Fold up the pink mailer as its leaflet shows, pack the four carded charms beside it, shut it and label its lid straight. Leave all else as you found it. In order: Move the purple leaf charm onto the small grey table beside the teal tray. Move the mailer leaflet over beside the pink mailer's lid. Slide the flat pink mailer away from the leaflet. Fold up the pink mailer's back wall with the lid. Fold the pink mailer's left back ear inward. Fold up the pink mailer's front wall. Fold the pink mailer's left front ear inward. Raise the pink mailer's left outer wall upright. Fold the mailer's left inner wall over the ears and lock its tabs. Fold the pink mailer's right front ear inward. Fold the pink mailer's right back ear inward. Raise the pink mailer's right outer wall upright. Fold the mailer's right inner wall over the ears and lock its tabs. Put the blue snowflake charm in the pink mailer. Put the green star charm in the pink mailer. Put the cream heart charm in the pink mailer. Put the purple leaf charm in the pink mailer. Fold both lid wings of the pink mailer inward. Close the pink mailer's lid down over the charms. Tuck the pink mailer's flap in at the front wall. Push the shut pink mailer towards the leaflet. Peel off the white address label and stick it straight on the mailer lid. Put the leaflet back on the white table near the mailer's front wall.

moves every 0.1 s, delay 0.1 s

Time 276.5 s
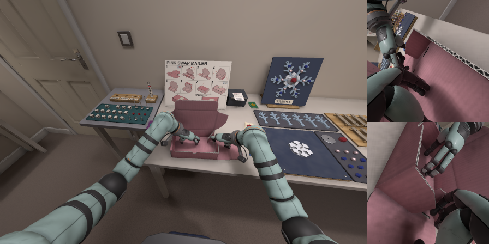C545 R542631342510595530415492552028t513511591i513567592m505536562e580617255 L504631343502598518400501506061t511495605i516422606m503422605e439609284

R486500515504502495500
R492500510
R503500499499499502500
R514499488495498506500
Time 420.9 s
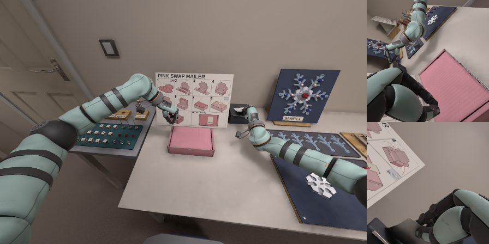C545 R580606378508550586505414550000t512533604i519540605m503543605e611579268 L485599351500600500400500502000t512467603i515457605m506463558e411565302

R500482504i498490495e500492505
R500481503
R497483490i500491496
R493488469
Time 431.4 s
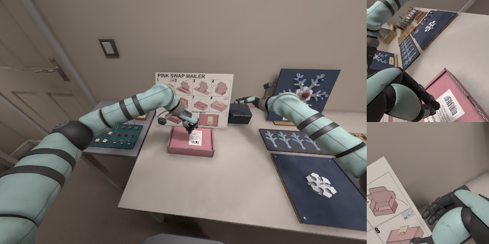C545 R566591377416538538551536578032t512517605i517562605m503562605e611574270 L505602338500600500400500503000t507462603i517463604m505464562e420567304

L499499500
hold
Lt502503501
Li500494501
hold
Li500495501
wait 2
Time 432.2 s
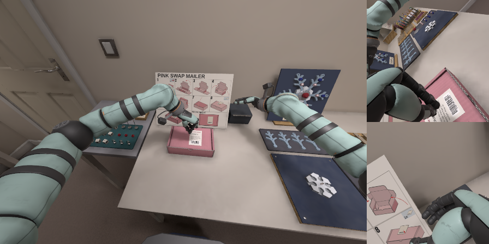C545 R565592377416538538551536578032t512517605i517562605m503562605e611574270 L505603338500600500400500503000t508464604i517462604m505464562e420567304

hold
hold
hold
hold
hold
hold
hold
Lt503501501i500496501
hold
hold
Li500495501
Li500495501
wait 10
Li501495501
Lt502502500
hold
Li500495501
Lt502501501i500496501
Lt502500501
hold
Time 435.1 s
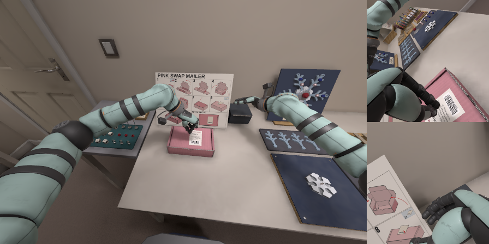C545 R565592377416538538551536578032t512517605i517562605m503562605e611574270 L505603338500600500400500503000t508465604i517461604m505464562e420567304

Lt502501501i500495501
Li500495501
Li500495501
Lt502501500
hold
hold
hold
hold
Li500496501
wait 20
Li500496501
Li501496501
Lt502503501i501493501m500500501
Lt500514503i501481504m499498513
Lt500527503i503463504m498488531
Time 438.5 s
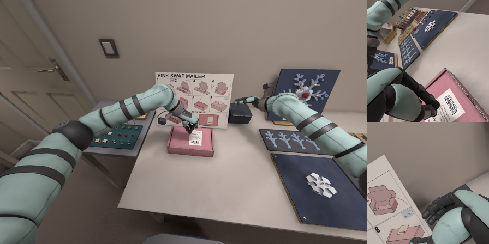C545 R565592377416538538551536578032t512517605i517562605m503562605e611574270 L505603338500600500400500503000t508465604i517461604m505464563e420567304

Lt503533501i502458501m498462540
Lt503534497i502463497m499450530
Lt503525496i500478496m500457514
Li500488497
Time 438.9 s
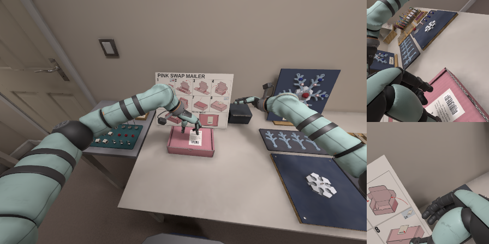C545 R565592377416538538551536578032t512517605i517562605m503562605e611574270 L505603338500600500400500503066t510501606i519418606m503426605e420567304

Lt501507498m500491499
Lt501499500i499501500m500500499
L494497502497496498500t501492501i499508501m500507500
L487495505494490495500t501488501i499513501m500512500
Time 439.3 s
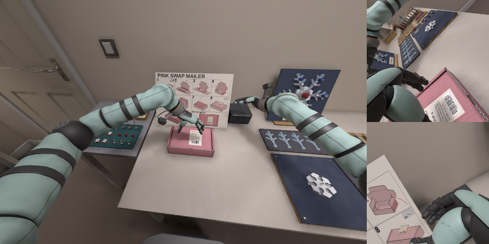C545 R565592377416538538551536578032t512517605i517562605m503562605e611574270 L505603338500600500400500503081t511510603i519411604m504411605e420567304

L483494507492486493500t501486500i499514500m500513500
L482494508492485493500t501488500i499512500m500512500
L482493508492485493500t500487500i500512500m500512500
L483494507491486493500t500492500i500512500m500512500
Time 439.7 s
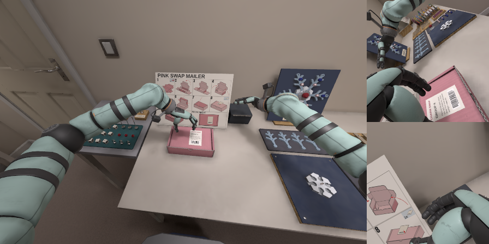C545 R565592377416538538551536578032t512517605i517562605m503562605e611574270 L499601341510599490402508484057t513496604i518427605m504425605e413568302

L483494507491486493500t500493500i500505500m500505500
L483494507492485493500t500495500i500505500m500505500
L483494507492485493500i500502500m500503500
L483494507492486493500t500497500
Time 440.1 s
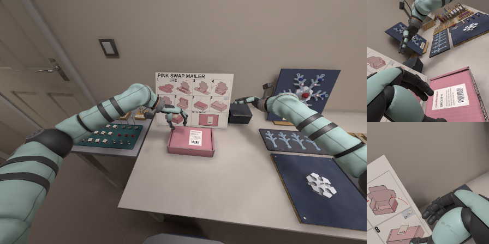C545 R565592377416538538551536578032t512517605i517562605m503562605e611574270 L492598345524595481409515461038t513487604i518436605m504435605e406569298

L483494507492486493500t500497500i500503500
L483494507491485493500t500501500i500501500
L483494507491485493500t500499500i500499500e488497492
L483494507492486493500i500499500
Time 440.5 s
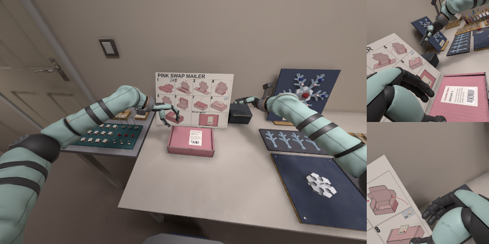C545 R565592377416538538551536578032t512517605i517562605m503562605e611574270 L485596348538589475422517440032t513484604i518439605m504438605e399570294

L483494506492486493500
L484494507492485493500
L485495508492485494500
L485496509492486494500
